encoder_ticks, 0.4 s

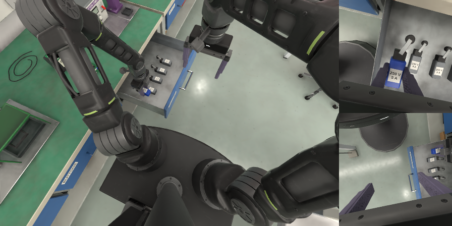R joints -55 22 -13 98 -10 74 47, 388 58 1067, 0 0 -100, 0 100 0, 110. L joints 35 29 9 128 -58 26 -64, 369 335 736, 0 0 -100, 100 0 0, 33. Torso joints 542. Camera 24 24 1524, 33 14 -93, 40 -92 0
1422,2304,1904,3158,1932,2895,2578,110,2448,2376,2145,3500,1385,2341,1316,33,542

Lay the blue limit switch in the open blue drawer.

1422,2304,1904,3159,1932,2895,2578,110,2440,2393,2130,3495,1362,2327,1334,0,542
